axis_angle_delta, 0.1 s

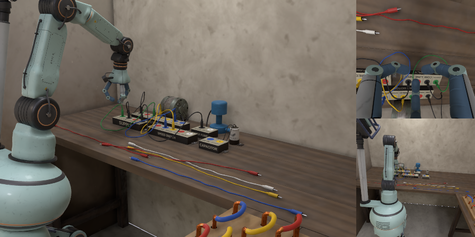R 383 60 153, -4 12 -99, 39 91 9, 27, tips 0 -22 133, 19 10 133, -19 11 132. Base. Camera -760 -1315 560, 72 64 -26, 66 -75 -1

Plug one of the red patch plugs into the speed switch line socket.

position: -2.7 -1.4 -1.2; rotation: 0.06 -0.12 0.99 19.3; gripper: 2.7; thumb: 0.0 0.0 0.0; index: 0.0 0.0 0.0; middle: 0.0 0.0 0.0
